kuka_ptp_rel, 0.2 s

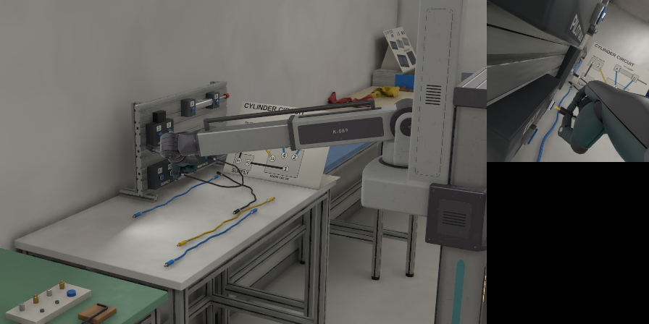R joints -17 81 274 -53 -87 116, 824 65 75, 24 -24 -94, 0 -97 25, 0, tips 18 37 103, 19 58 104, 7 32 69, -8 29 64, -17 31 56. Torso joints 697. Base. Camera -485 2124 809, 44 -86 -27, -89 -46 0

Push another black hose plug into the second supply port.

PTP_REL {A1 0.03, A2 0.01, A3 2.1, A4 0.00, A5 0.02, A6 -0.03}
GRIP(0.4)
